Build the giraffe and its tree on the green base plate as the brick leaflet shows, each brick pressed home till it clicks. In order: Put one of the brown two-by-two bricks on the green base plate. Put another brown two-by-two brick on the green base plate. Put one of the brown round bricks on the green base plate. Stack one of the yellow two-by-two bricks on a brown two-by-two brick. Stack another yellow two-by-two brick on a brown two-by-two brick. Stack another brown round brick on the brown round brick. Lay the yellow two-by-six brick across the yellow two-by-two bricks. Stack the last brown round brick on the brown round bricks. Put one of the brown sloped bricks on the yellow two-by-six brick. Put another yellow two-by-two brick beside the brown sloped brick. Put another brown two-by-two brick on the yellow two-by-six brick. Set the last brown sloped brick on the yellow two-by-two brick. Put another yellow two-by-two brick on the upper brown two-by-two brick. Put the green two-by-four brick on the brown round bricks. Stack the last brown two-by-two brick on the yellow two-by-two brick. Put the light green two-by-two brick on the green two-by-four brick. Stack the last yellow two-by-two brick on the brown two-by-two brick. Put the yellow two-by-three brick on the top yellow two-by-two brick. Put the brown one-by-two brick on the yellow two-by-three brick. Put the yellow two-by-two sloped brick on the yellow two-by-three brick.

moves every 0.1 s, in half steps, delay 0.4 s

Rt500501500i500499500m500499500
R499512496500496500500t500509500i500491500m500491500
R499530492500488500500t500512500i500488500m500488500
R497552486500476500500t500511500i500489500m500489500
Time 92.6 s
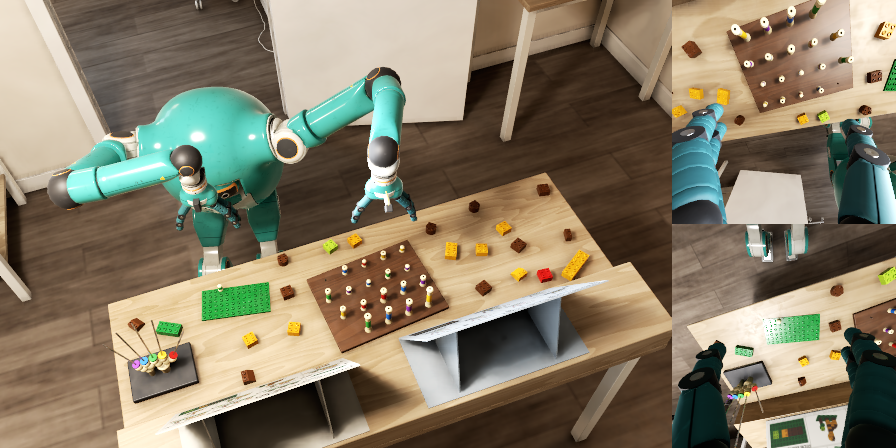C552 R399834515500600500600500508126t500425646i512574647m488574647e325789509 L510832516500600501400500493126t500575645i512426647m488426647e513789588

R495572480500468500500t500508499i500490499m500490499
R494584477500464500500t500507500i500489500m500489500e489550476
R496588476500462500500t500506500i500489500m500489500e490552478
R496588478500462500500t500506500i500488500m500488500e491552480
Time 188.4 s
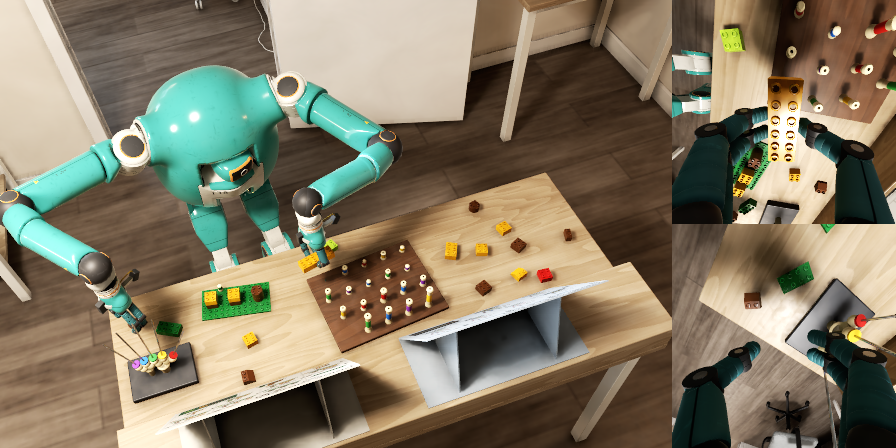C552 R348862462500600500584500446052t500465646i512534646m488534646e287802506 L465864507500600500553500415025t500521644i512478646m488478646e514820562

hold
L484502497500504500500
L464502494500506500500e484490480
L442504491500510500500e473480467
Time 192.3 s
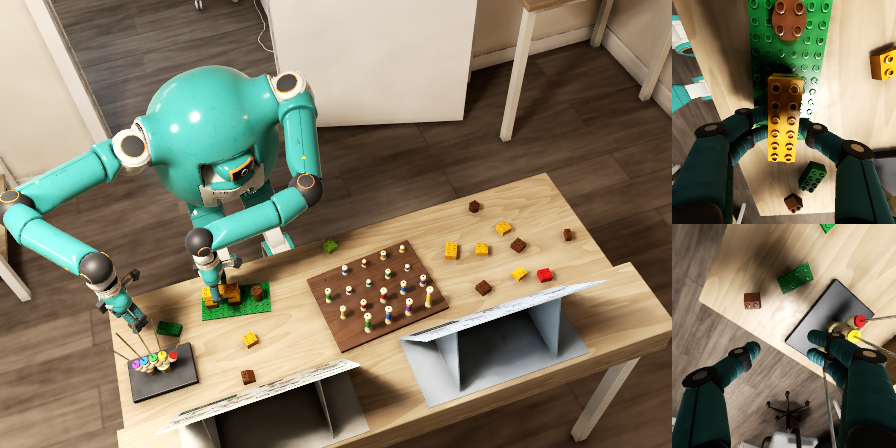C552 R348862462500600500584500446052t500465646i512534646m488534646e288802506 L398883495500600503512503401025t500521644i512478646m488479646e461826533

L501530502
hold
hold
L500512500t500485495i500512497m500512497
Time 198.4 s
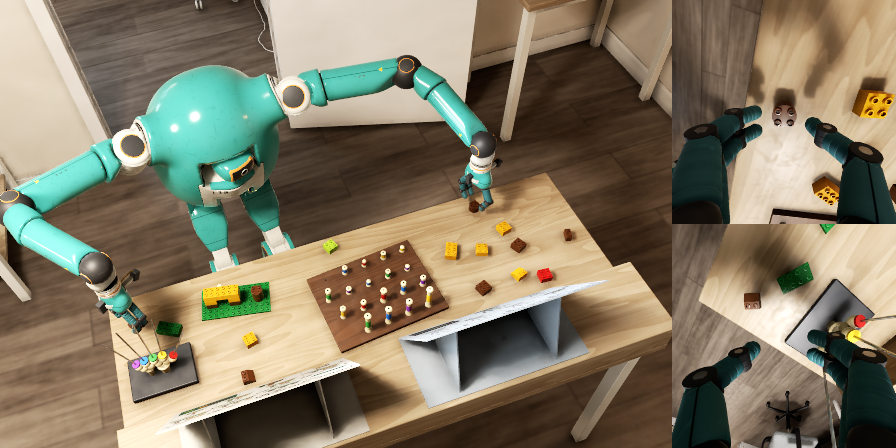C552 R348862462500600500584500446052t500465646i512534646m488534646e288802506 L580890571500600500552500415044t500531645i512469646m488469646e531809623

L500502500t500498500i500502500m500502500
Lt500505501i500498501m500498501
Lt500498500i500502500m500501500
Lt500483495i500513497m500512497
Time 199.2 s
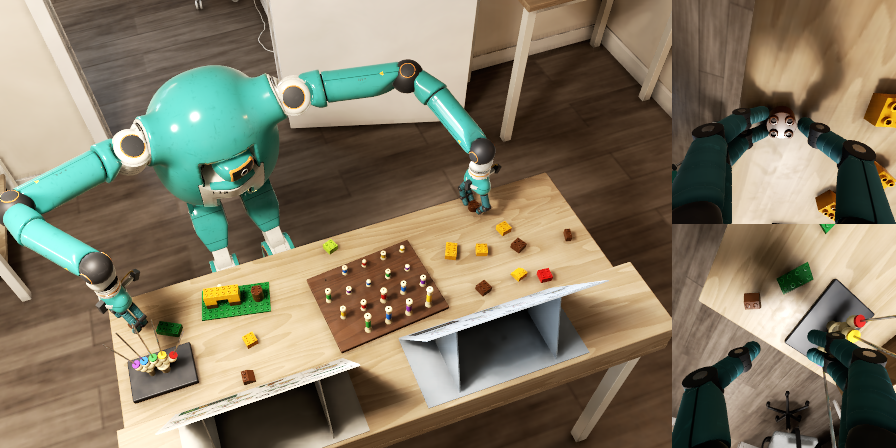C552 R348862462500600500584500446052t500465646i512534646m488534646e288802506 L580895571500600500553500415028t500522644i512477646m488477646e531812622

hold
L495480498
L487460494
L469442484500502500500
L446436474501506502500
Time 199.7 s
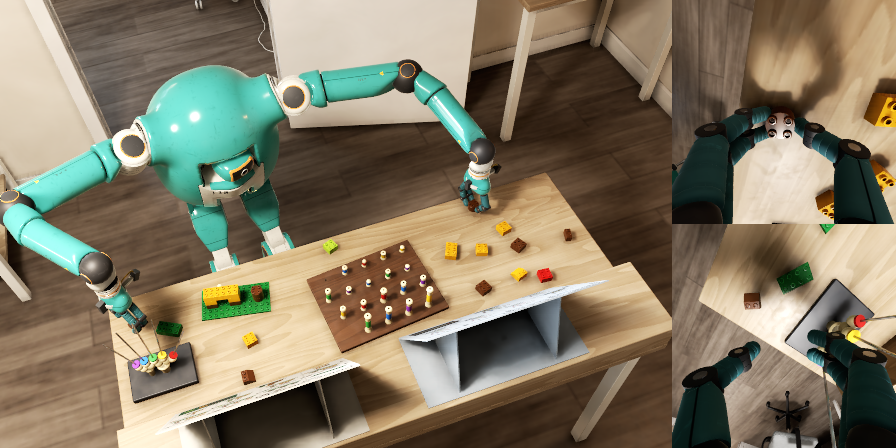C552 R348862462500600500584500446052t500465646i512534646m488534646e288802506 L580895571500600500553500415021t500518643i512478646m488479645e531812622

L429438466500506500500
L418446459500506500500
L410454456501508502500
L407460452501508502500
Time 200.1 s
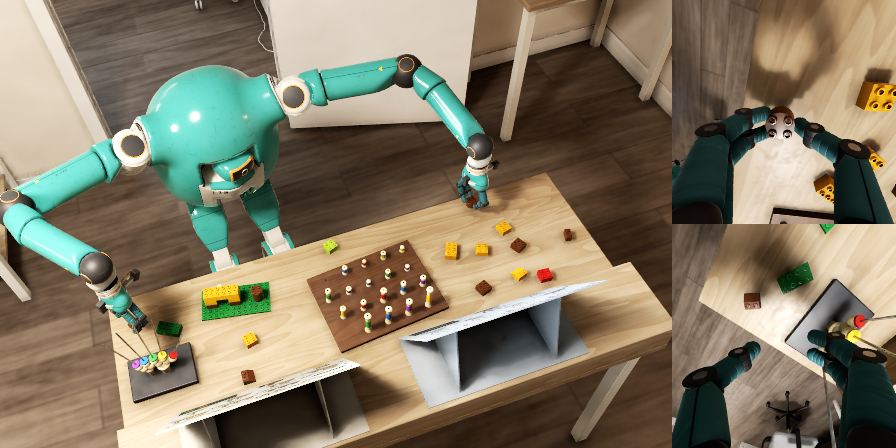C552 R348862462500600500584500446052t500465646i512534646m488534646e288802506 L578889570500600500552500415021t500518643i512478646m488479645e531807624

L405466453499508503500
L405470453499508503500
L402472452501508502500
L402476452501508502500
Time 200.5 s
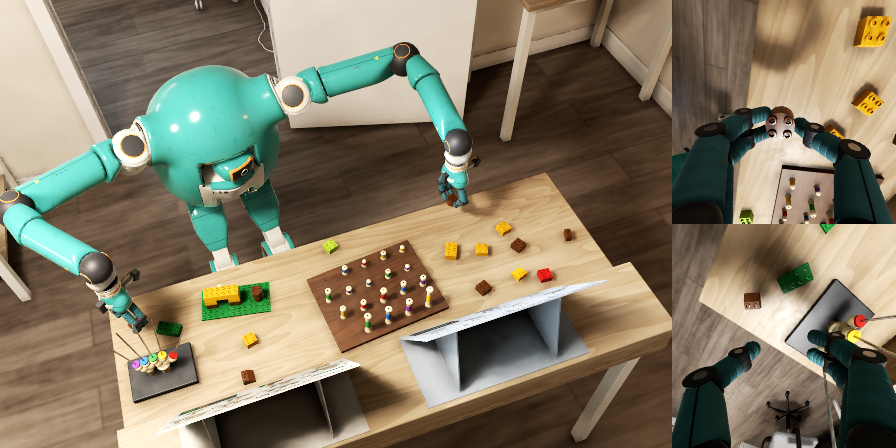C552 R348862462500600500584500446052t500465646i512534646m488534646e288802506 L559875561500600500547500412021t500518643i512478646m488479645e529800627

L402480452501508502500e508516457
L402482450501506502500
L400484451501506502500
L400486453501508502500
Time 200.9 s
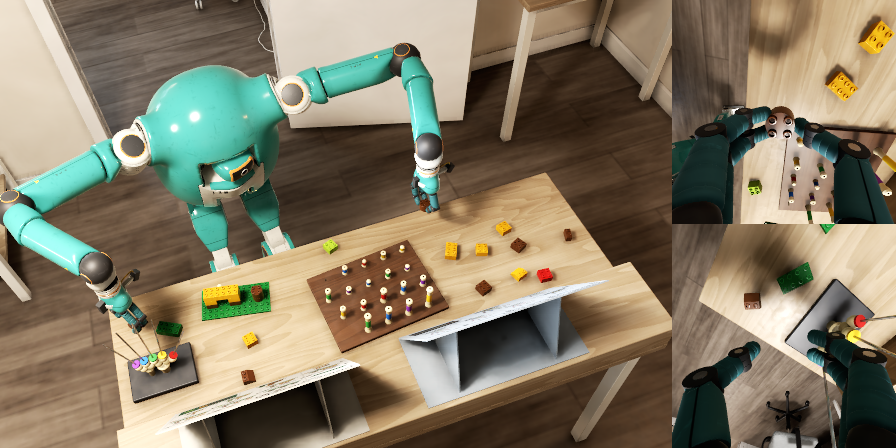C552 R348862462500600500584500446052t500465646i512534646m488534646e288802506 L541869553500600500543500410021t500518643i512478646m488479645e529801625

L400488453501508502500
L400488451501508502500
L400492451501508502500t500474487i500525490e489522410
L400494451500508500500
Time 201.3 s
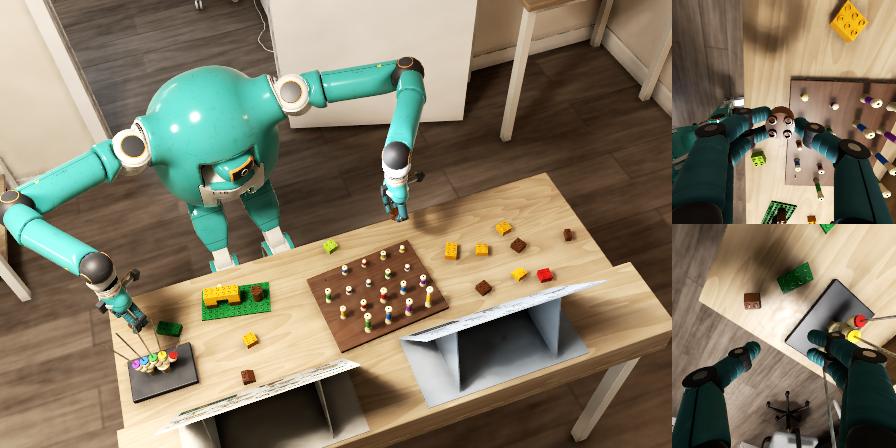C552 R348862462500600500584500446052t500465646i512534646m488534646e288802506 L517864541500600501537501407021t500518643i512478646m488479645e531805614

L400496453500508500500
L400498453501508502500
L400500453501506502500
L400502451498508501500
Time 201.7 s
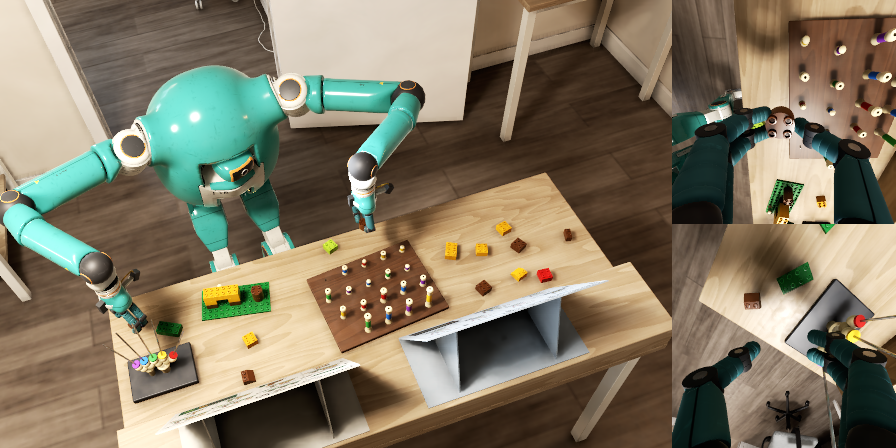C552 R348862462500600500584500446052t500465646i512534646m488534646e288802506 L495862531500600501532501405021t500518643i512478646m488479645e530811596

L400504453498508501500
L400508453500508500500
L400512453501508502500
L400516453501508502500
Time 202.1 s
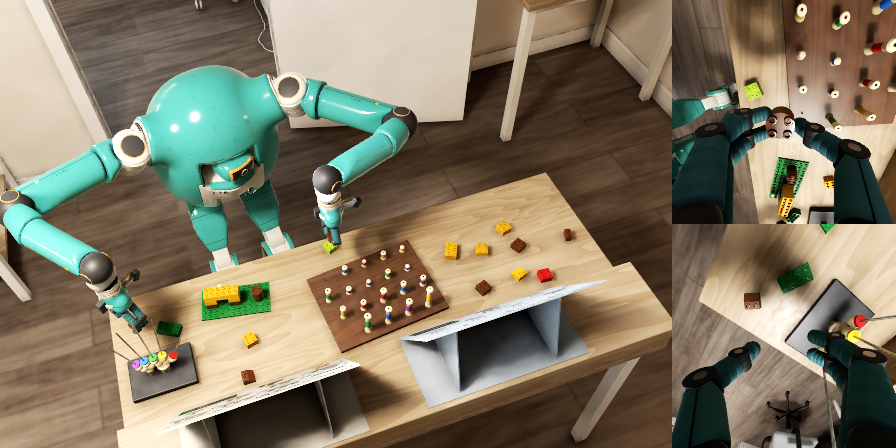C552 R348862462500600500584500446052t500465646i512534646m488534646e288802506 L474861521500600502526502404021t500518643i512479646m488479645e523815575

L403522454498506501500
L406528455498506501500
L413536459498508501500
L423542463500508500500
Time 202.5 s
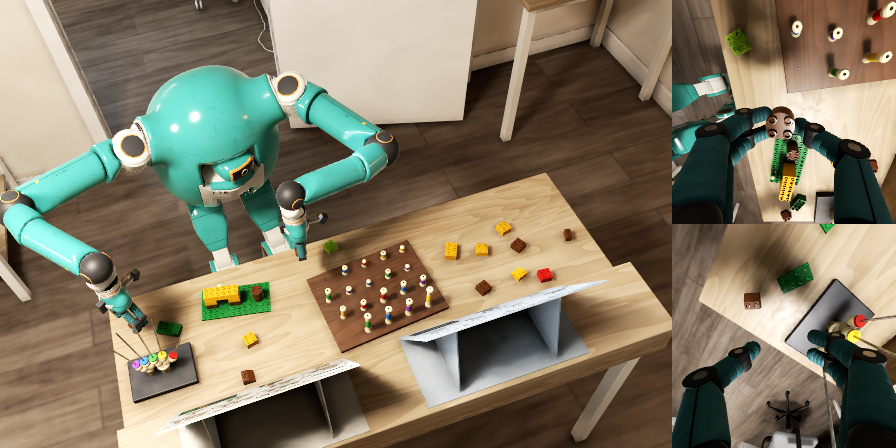C552 R348862462500600500584500446052t500465646i512534646m488534646e288802506 L455863512500600502521502402021t500518643i512479646m488479645e509818556

L443546471
L461546480498504501500
L480540490
L490530497
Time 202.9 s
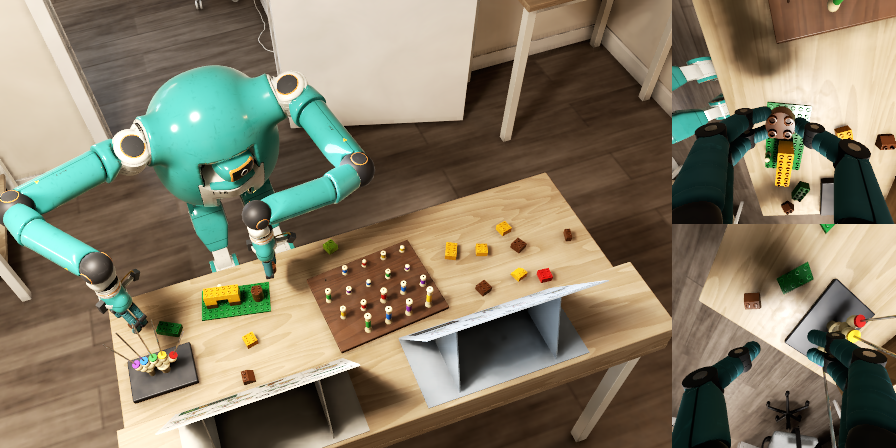C552 R348862462500600500584500446052t500465646i512534646m488534646e288802506 L432869502499600502515502401021t500518643i512479646m488479645e493822543

L497516499
hold
hold
hold
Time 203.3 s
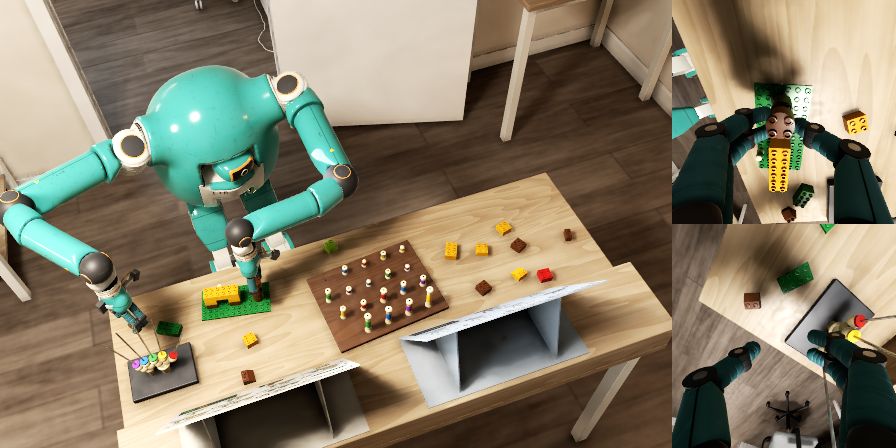C552 R348862462500600500584500446052t500465646i512534646m488534646e288802506 L422878497500600502512502401021t500518643i512479646m488479645e483826539

L501506502
L499510503501500497500
L499512503
L500510500
L500512500
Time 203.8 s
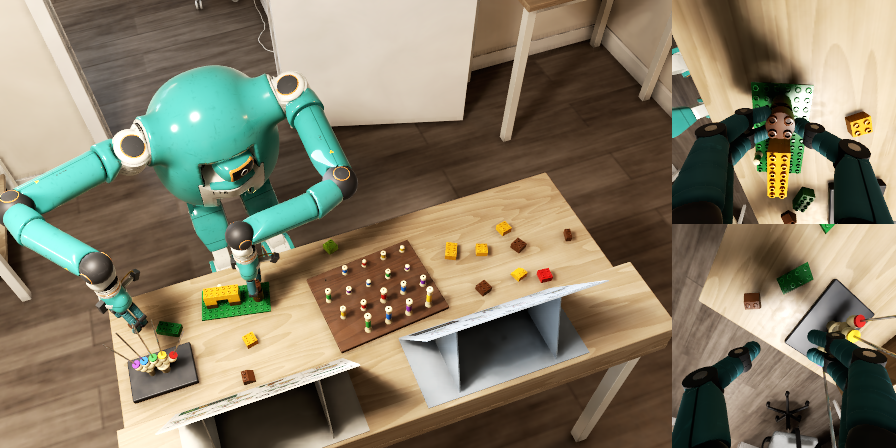C552 R348862462500600500584500446052t500465646i512534646m488534646e288802506 L422881497499600502512502401021t500518643i512479646m488479645e483827539

L500514500
L500518500
L500522500
L500518500
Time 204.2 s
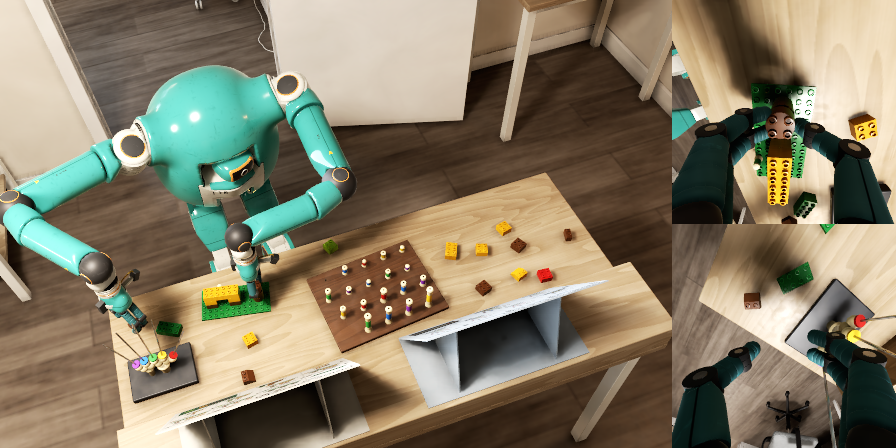C552 R348862462500600500584500446052t500465646i512534646m488534646e288802506 L422883497501600502512502401021t500518643i512479646m488479645e483828539

Lt500473486i500523491
hold
hold
L500508500t500486495i500512497m500512497
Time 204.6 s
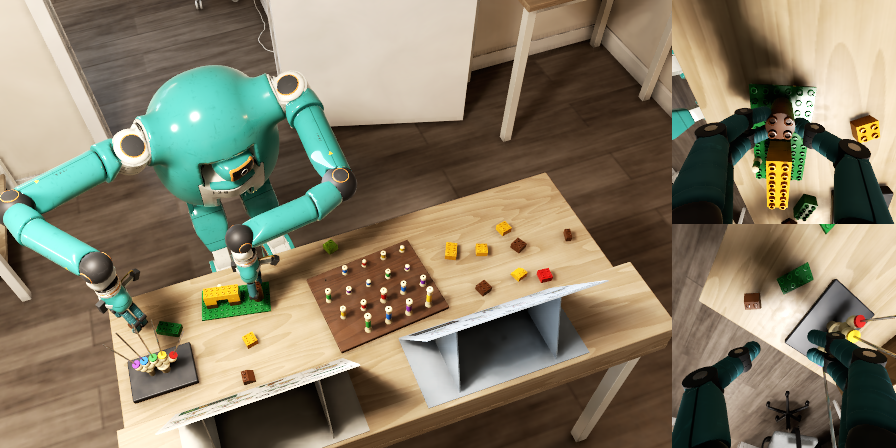C552 R348862462500600500584500446052t500465646i512534646m488534646e288802506 L422884497500600502512502401021t500518643i512479645m488480645e483829539

L500500500t500501500i500501500m500501500
L500500500t500502500i500499500m500499500
Lt500502500i500498500m500498500
Lt500503500i500497500m500497500
Lt500508500i500493500m500493500
Lt500510501i500493500m500492500
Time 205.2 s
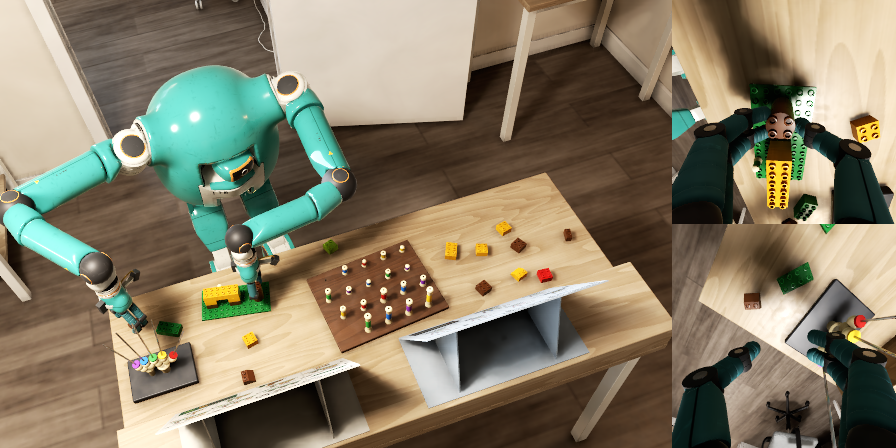C552 R348862462500600500584500446052t500465646i512534646m488534646e288802506 L422884497500600503512503401024t500519644i512478646m488479646e482829539

Li500496501m500495501
R499500503 L502496499i500498501
R492500513500494500500 L508484504t500502501m500499501
R487500524500488500500 L520468508t500505501i500496500m500496500
R486500526500486500500 L543460519m500496500
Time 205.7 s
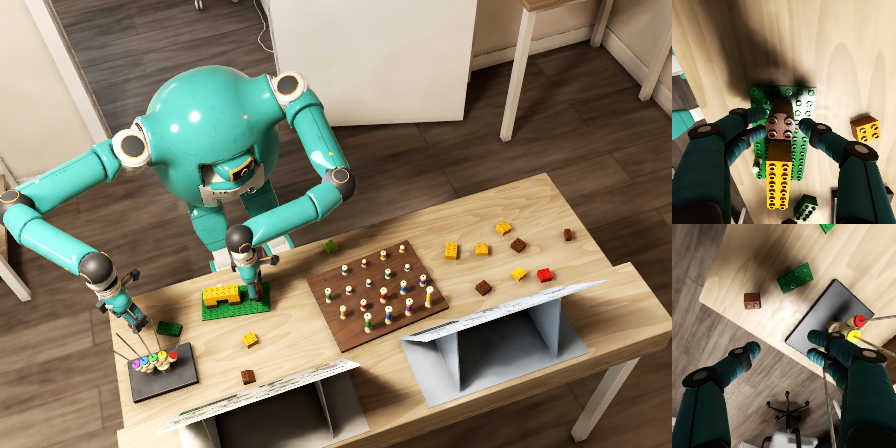C552 R348862462500600500584500446052t500465646i512534646m488534646e287802506 L422884497501600502512502401037t500527644i512471646m488472646e483829539

R487500524500488500500 L567458527i500497500
R493500515500492500500 L584462534
L592466537
L597472540
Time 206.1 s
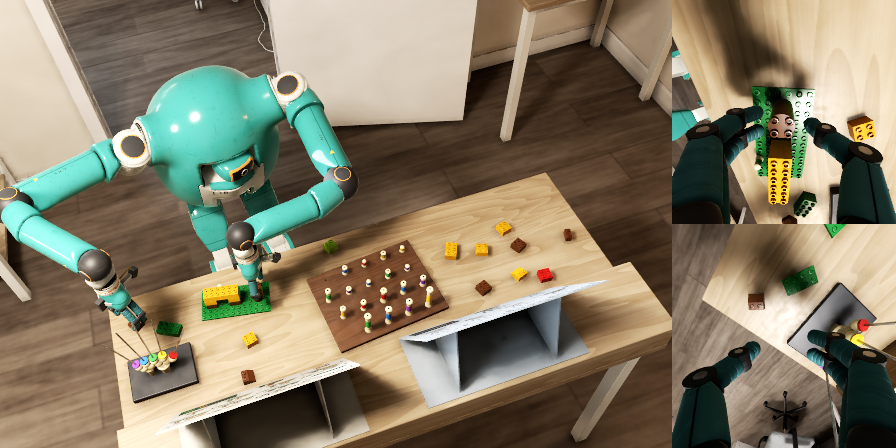C552 R347862465500600500587500450052t500465646i512534646m488534646e286800508 L424880498501600502512502401045t500532645i512469647m488469647e485827540

L597476540
L597480540e570478571
L599480539500500500500
L599482541
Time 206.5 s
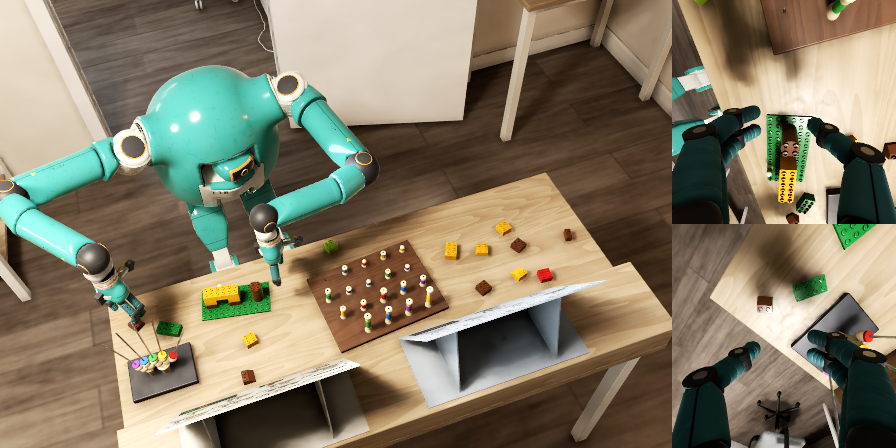C552 R345862468500600500590500455052t500465646i512534646m488534646e284798511 L441872505500600502512502401051t500535646i512466647m488466646e500823548

L599484541
L599486539
L599486539500500500500
L599488541
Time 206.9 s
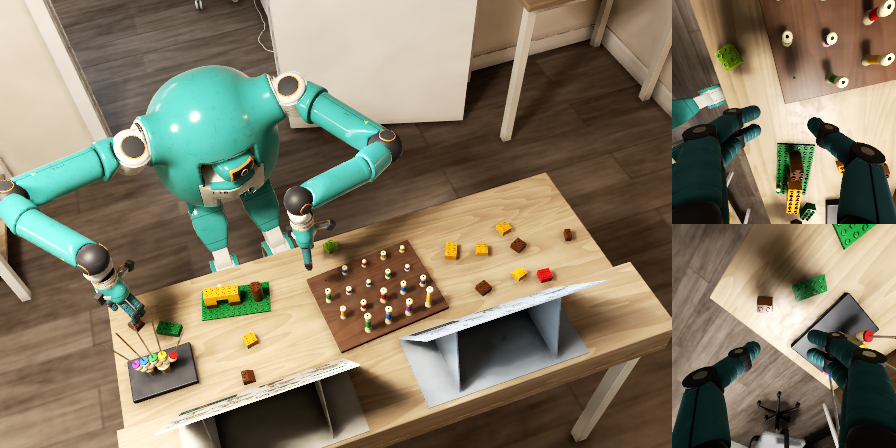C552 R345862468500600500589500455052t500465646i512534646m488534646e284798511 L459868512500600502512502401052t500535646i512466647m488466646e515818563

L601490540
L601490540
L599490541499500498500
L599492541
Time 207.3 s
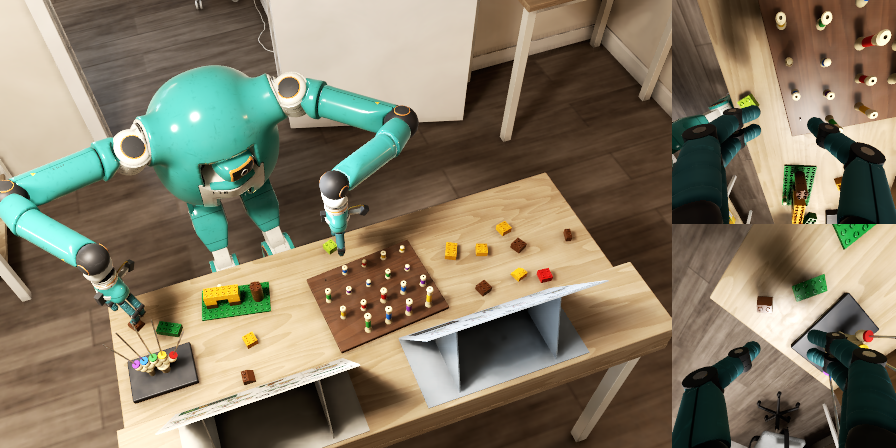C552 R345862468500600500589500455052t500465646i512534646m488534646e284798511 L483864522500600501512501401052t500535646i512466647m488466646e526815582

L599494541
L601494540500500500500
L601496540
L599498541
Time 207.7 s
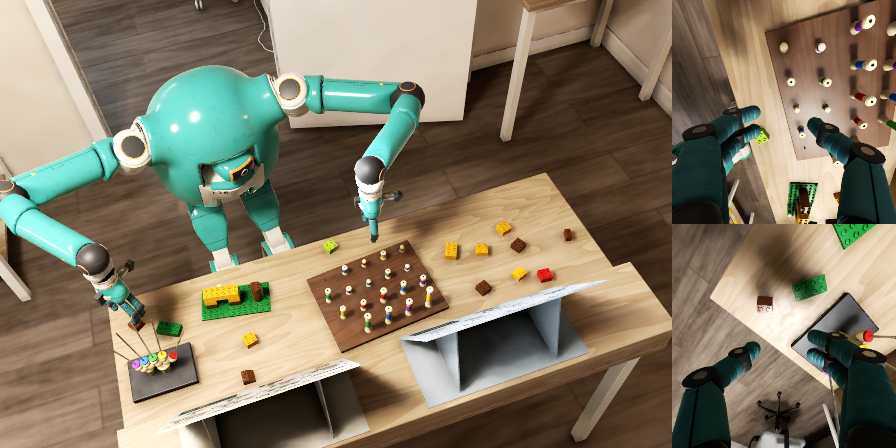C552 R345862468500600500589500455052t500465646i512534646m488534646e284798511 L505862530500600501512501401052t500535646i512466647m488466646e531810600

L598500542499500498500
L589502536
L575504531
L554508521
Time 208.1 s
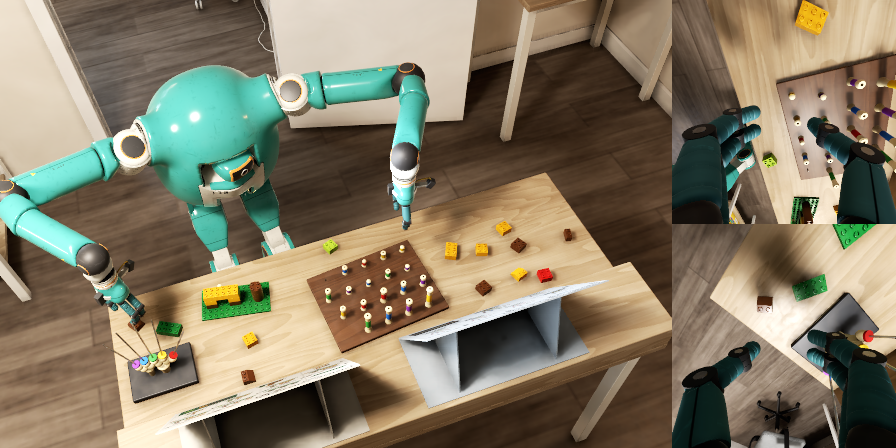C552 R345862468500600500589500455052t500465646i512534646m488534646e284798511 L524860538500600501512501401052t500535646i512466647m488466646e531805613

L533510514
L515508507
L505502502e498490501
Le498490501
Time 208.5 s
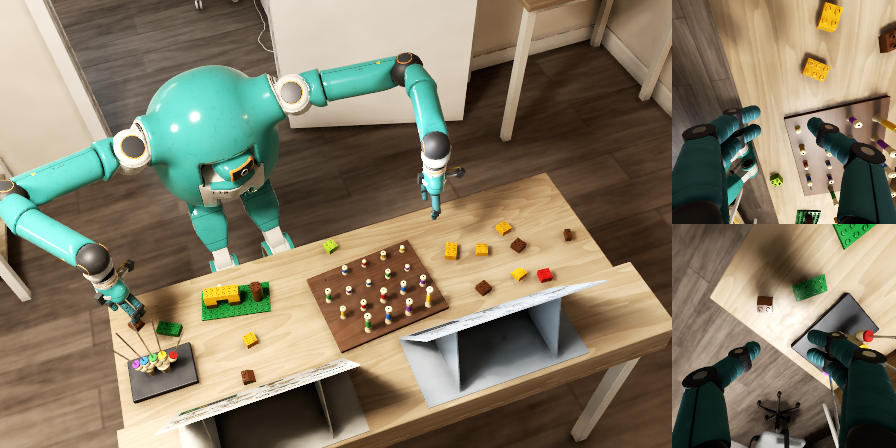C552 R345862468500600500589500455052t500465646i512534646m488534646e284798511 L544861546500600500512500401052t500535646i512466647m488466646e531803619

hold
hold
B500500499
B504503489
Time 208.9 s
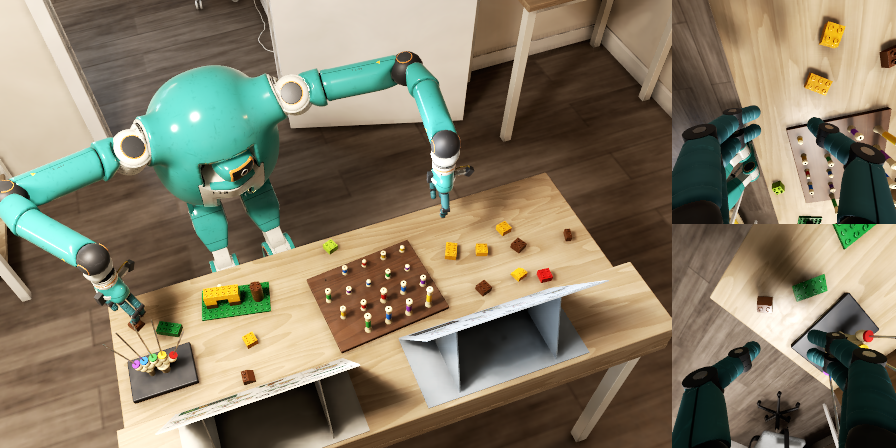C552 R345862468500600500589500455052t500465646i512534646m488534646e284798511 L550862548500600500512500401052t500535646i512466647m488466646e530802620

B510507472
B516511456
B519513450
B517512455
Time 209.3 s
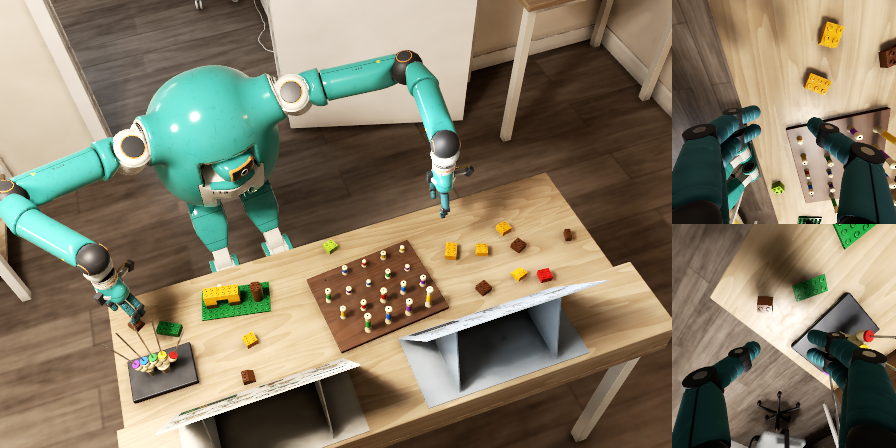C552 R345862468500600500589500455052t500465646i512534646m488534646e284798511 L550862548500600500512500401052t500535646i512466647m488466646e530802620

B510507471
hold
hold
hold
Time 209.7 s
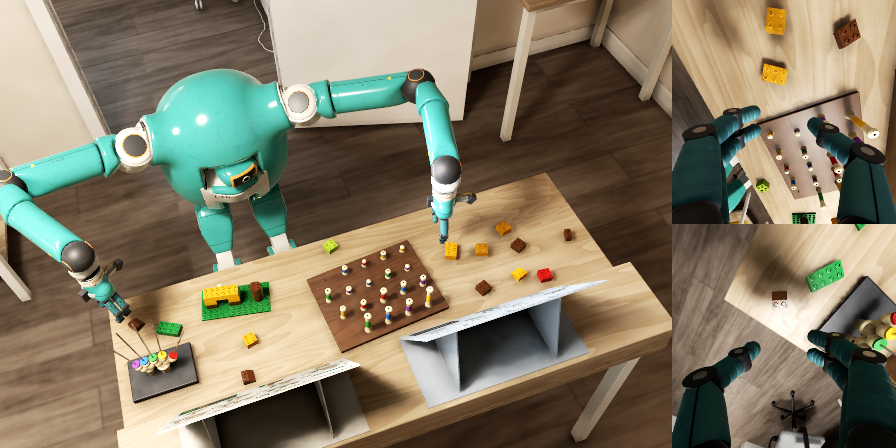C552 R335862470500600500583500444052t500465646i512534646m488534646e280798520 L549862523500600500499500400052t500535646i512466647m488466646e537802600

hold
hold
hold
hold
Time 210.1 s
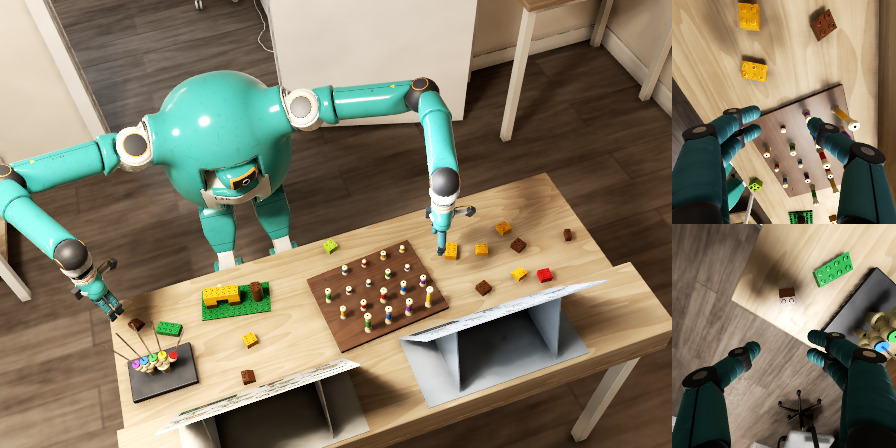C552 R332862471500600500581500441052t500465646i512534646m488534646e278798524 L547862517500600500496500400052t500535646i512466647m488466646e539802591

R506516506500498500500
R513534512
R520556520500496500500
R526570525500494500500
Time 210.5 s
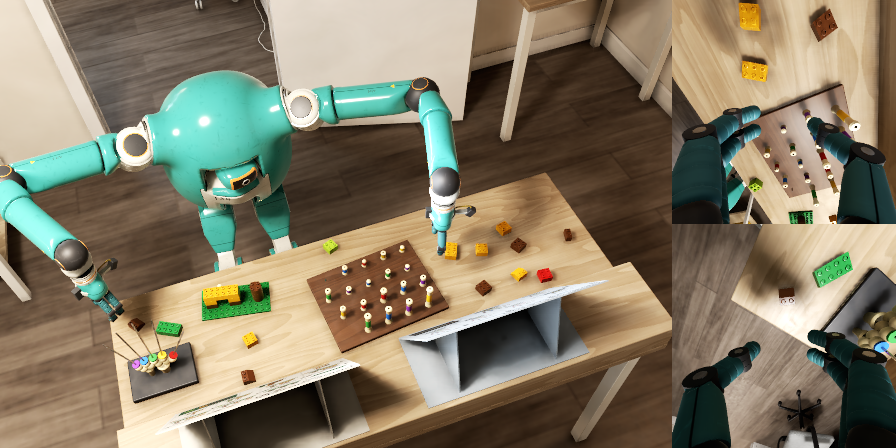C552 R332862471500600500581500441052t500465646i512534646m488534646e278798524 L547862517500600500496500400052t500535646i512466647m488466646e539802591

R526576525500492500500
R520570520500494500500
R513554512500496500500
R506536506
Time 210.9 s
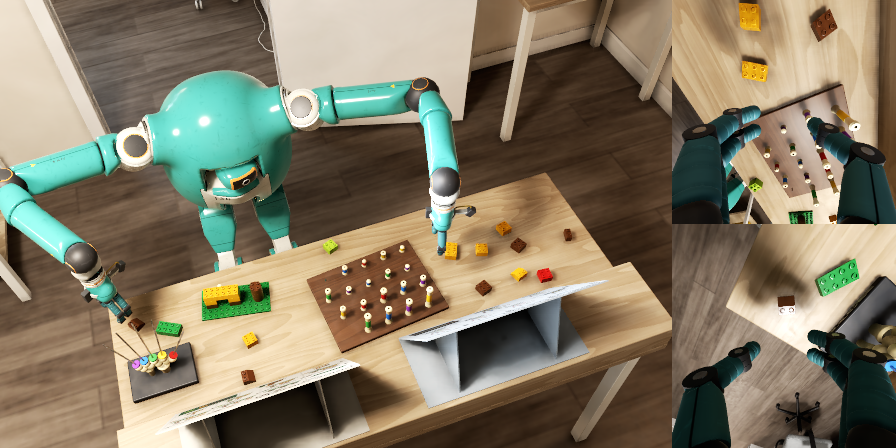C552 R335871475500600500582500443052t500465646i512534646m488534646e278800523 L547862517500600500496500400052t500535646i512466647m488466646e539802591

R503516503
hold
R500500500
hold
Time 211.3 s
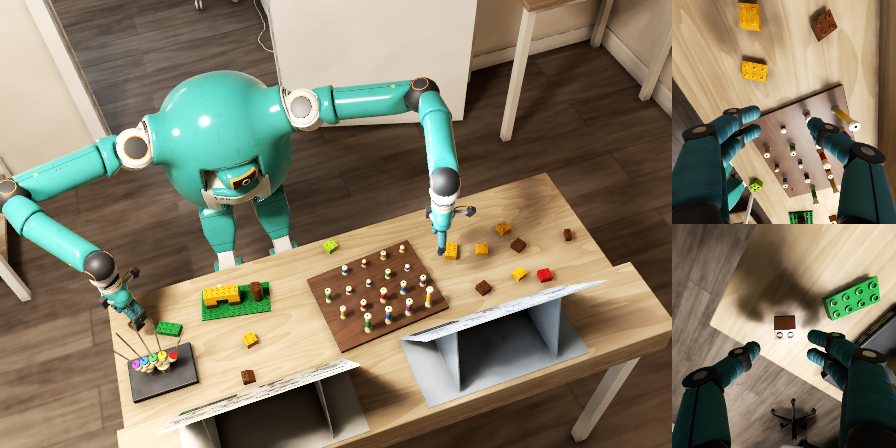C552 R339884478500600500585500447052t500465646i512534646m488534646e279806520 L547862517500600500496500400052t500535646i512466647m488466646e539802591

R499504498t500501500
R500522500t500505499i500497500m500497500
R501540502500502500500t500504500
R499546503t500505500i500496500m500495500
R500540500t500504500m500497500
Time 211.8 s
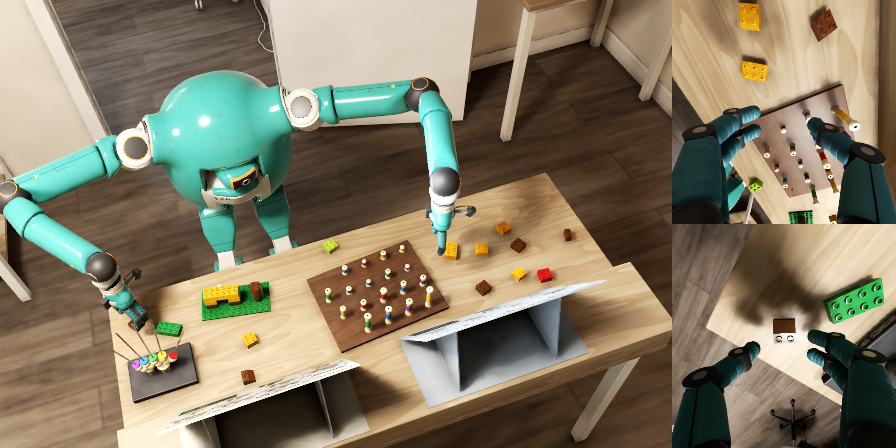C552 R339885479500600500585500447052t500465646i512534646m488534646e279807519 L547862517500600500496500400052t500535646i512466647m488466646e539802591

R500526500t500514496i500489498m500489498
R500516500t500503500i500496500m500496500
R500508500t500502500i500499500m500498500
Rt500505500i500496500m500496500
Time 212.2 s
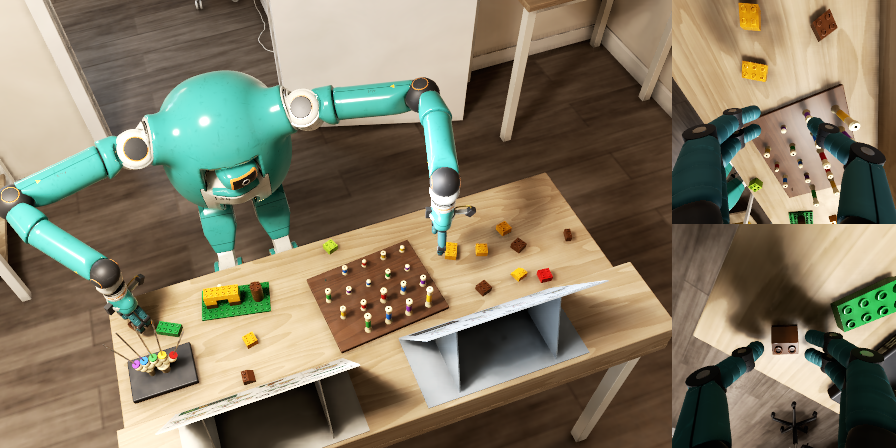C552 R339892479500600500584500446045t500469645i512531646m488531646e280810518 L547862517500600500496500400052t500535646i512466647m488466646e539802591

Rt500498501i500500501m500501501
Rt500503501i500497501m500497501
Rt500504499i500498500m500497500
Rt500518494i500488497m500487497
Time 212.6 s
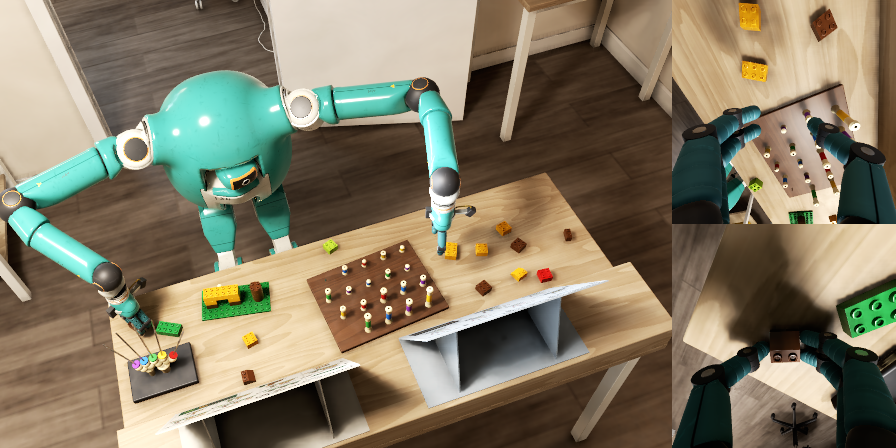C552 R339896479500600500584500446033t500475645i512525646m488525646e280813518 L547862517500600500496500400052t500535646i512466647m488466646e539802591

Rt500528487i500479492m500478492
Rt500529485i500476490m500475490
Rt500529485i500474490m500474489
Rt500528486i500475491m500474490
hold
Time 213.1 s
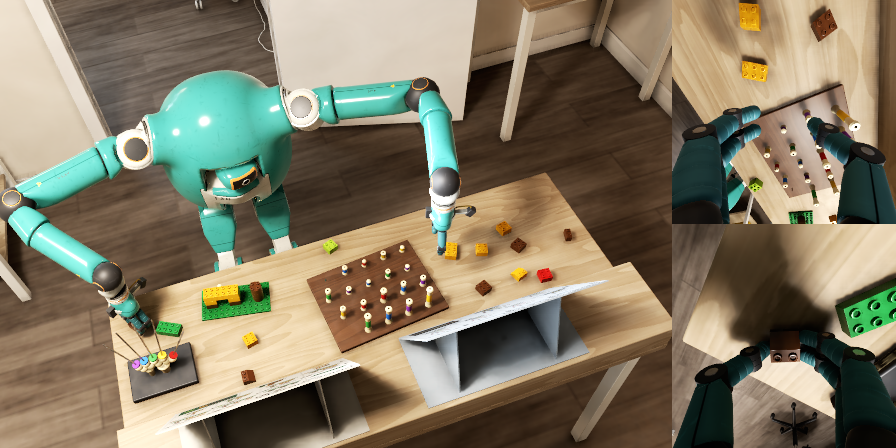C552 R339896479500600500584500446028t500479645i512524646m488523646e280813518 L547862517500600500496500400052t500535646i512466647m488466646e539802591

hold
R507484502
R514470504500498500500
R521466505500486500500
R524474507500474500500
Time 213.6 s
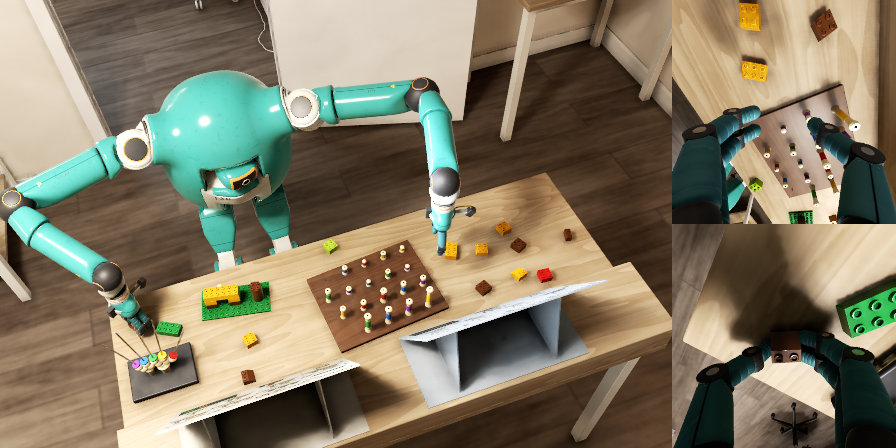C552 R339896479500600500584500446025t500481644i512523646m488523646e280813518 L547862517500600500496500400052t500535646i512466647m488466646e539802591

R525478506500468500500
R524482507502464499500
R526482508502462499500e509496488
R526484508500464500500t500527487m500475490
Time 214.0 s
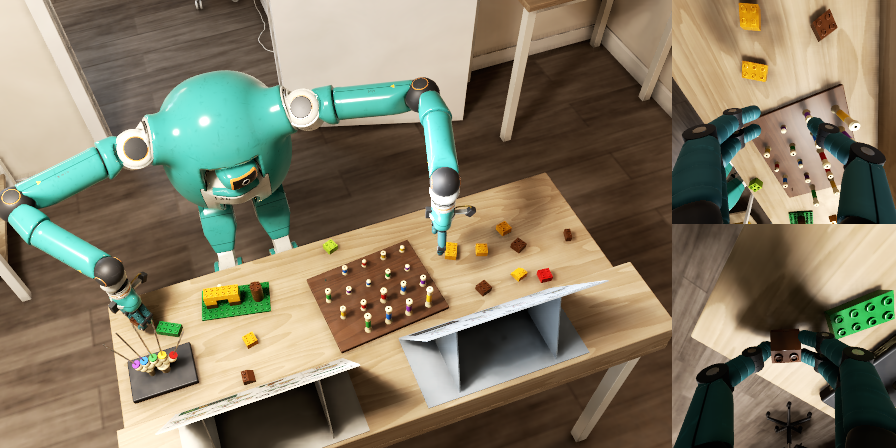C552 R343891480500600500588500452025t500481644i512523646m488522646e281811517 L547862517500600500496500400052t500535646i512466647m488466646e539802591

R525486506500464500500
R524486507500462500500
R525484506499462498500
R526486508501464497500
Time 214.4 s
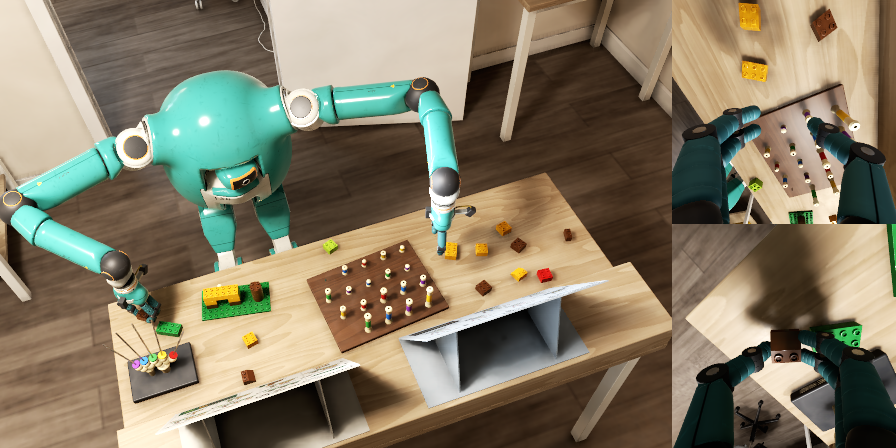C552 R348887481500600500597500477025t500481644i512523646m488522646e282811515 L547862517500600500496500400052t500535646i512466647m488466646e539802591

R526488508502464499500
R526488508500464500500
R526488508500464500500
R525488506500464500500
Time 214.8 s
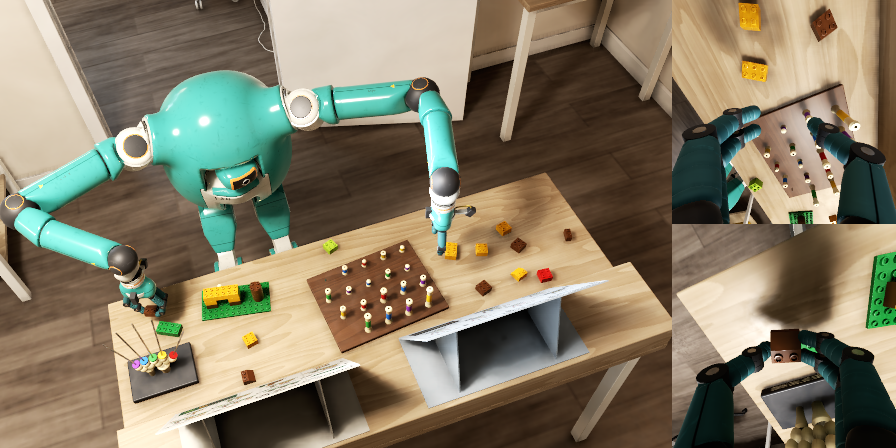C552 R353884483501600500600499505025t500480644i512523646m488522646e284812512 L547862517500600500496500400052t500535646i512466647m488466646e539802591

R528488507500464500500
R526488508500464500500
R526490508502462499500
R526490508502464499500
